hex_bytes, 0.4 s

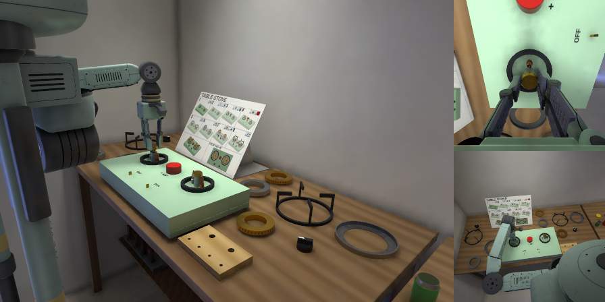R -252 314 1026, 0 100 0, -76 0 -65, 28. Base. Camera 445, 1 31 95, 100 -3 0

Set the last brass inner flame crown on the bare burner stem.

7FC7FA880800800800FFF800800800
